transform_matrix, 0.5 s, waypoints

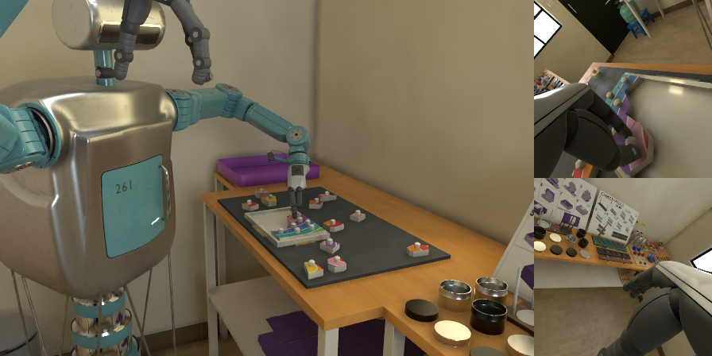R 467 -322 474, 0 0 -100, 100 0 0, 96, tips 15 -12 123, 21 106 124, 4 106 125. L 358 415 48, 3 -3 -100, -40 92 -4, 5, tips 16 -32 124, 16 -60 126, 7 -44 63. Base. Camera 810 -779 496, -40 88 -26, 91 41 0
right matrix: -0.001 1.000 0.000 0.467 1.000 0.001 0.001 -0.322 0.001 0.000 -1.000 0.474; gripper: 0.096; thumb: 0.015 -0.012 0.123; index: 0.021 0.106 0.124; middle: 0.004 0.106 0.125
left matrix: -0.918 -0.395 0.026 0.358 -0.396 0.918 -0.034 0.415 -0.010 -0.041 -0.999 0.048; gripper: 0.005; thumb: 0.016 -0.032 0.124; index: 0.016 -0.060 0.126; middle: 0.007 -0.044 0.063
base: 0.000 0.000 0.000

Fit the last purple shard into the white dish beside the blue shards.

right matrix: -0.001 1.000 -0.001 0.466 1.000 0.001 0.000 -0.322 0.000 -0.001 -1.000 0.475
left matrix: -0.897 -0.441 0.022 0.360 -0.442 0.897 -0.034 0.411 -0.005 -0.040 -0.999 0.066; gripper: 0.017; thumb: 0.015 -0.025 0.124; index: 0.015 -0.069 0.125; middle: 0.007 -0.043 0.070
